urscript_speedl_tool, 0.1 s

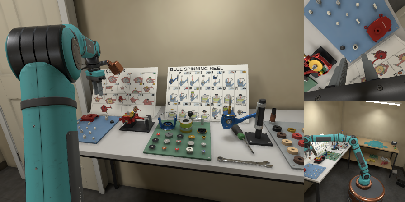R -305 262 940, 1 100 0, -74 1 67, 32. Base. Camera 430, -2 33 94, 100 7 0

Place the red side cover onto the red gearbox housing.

speedl(in_tool([-0.006, 0.136, -0.012, -0.03, 0.02, -1.46]), a=5)
rq_move(181)
set_base([0.000, 0.000, 0.00])
